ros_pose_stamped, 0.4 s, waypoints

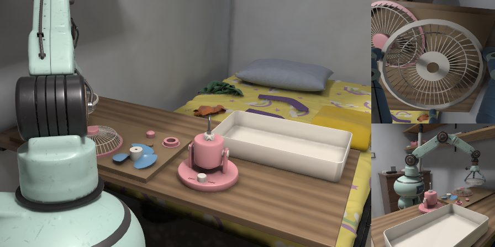R 576 205 137, 1 1 -100, 76 65 1, 142, tips 0 -101 134, 87 49 135, -86 49 135. Base. Camera -675 -297 628, 91 7 -41, 8 -100 0
pose: {position: {x: 0.5764, y: 0.2052, z: 0.1366}, orientation: {x: 0.418, y: 0.908, z: 0.006, w: 0.005}}
gripper: {position: 0.1421}
thumb: {thumb_x: 0.0000, thumb_y: -0.1005, thumb_z: 0.1339}
index: {index_x: 0.0870, index_y: 0.0494, index_z: 0.1346}
middle: {middle_x: -0.0862, middle_y: 0.0492, middle_z: 0.1351}
base: {forward: 0.0000, left: 0.0000, turn_left: 0.000}

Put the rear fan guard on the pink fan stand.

pose: {position: {x: 0.5376, y: 0.1228, z: 0.1724}, orientation: {x: 0.362, y: 0.932, z: 0.002, w: 0.005}}
thumb: {thumb_x: 0.0000, thumb_y: -0.0907, thumb_z: 0.1394}
index: {index_x: 0.0703, index_y: 0.0404, index_z: 0.1437}
middle: {middle_x: -0.0698, middle_y: 0.0402, middle_z: 0.1440}
base: {forward: 0.0002, left: -0.0001, turn_left: 0.000}
